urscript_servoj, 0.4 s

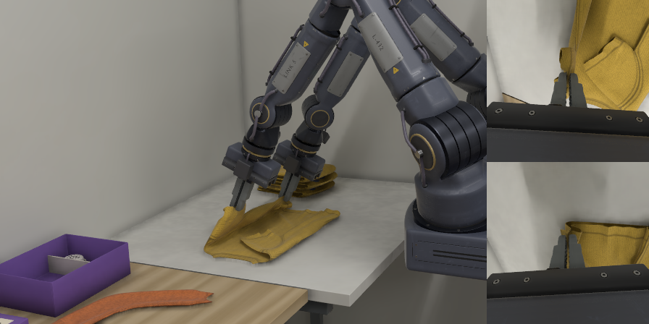R joints -38 53 -30 105 -16 9 123, 531 -85 827, 40 0 -91, -91 -1 -40, 4. L joints -37 45 -36 107 3 14 -82, 533 142 870, 40 0 -92, -92 -1 -40, 4. Torso joints 499. Base. Camera -308 1589 1362, 48 -85 -23, -87 -48 -5
servoj([-0.6552, 0.9317, -0.5190, 1.8338, -0.2870, 0.1609, 2.1524]) # right
rq_move(247) # right
servoj([-0.6389, 0.7871, -0.6255, 1.8707, 0.0466, 0.2362, -1.4354]) # left
rq_move(245) # left
set_torso([0.499])
set_base([0.000, 0.000, 0.0000])

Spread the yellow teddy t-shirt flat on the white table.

servoj([-0.8268, 1.0195, -0.6902, 1.9960, -0.2276, -0.1404, 2.2244]) # right
rq_move(255) # right
servoj([-0.7195, 0.8018, -0.6670, 2.1190, 0.0586, -0.1366, -1.3929]) # left
rq_move(241) # left
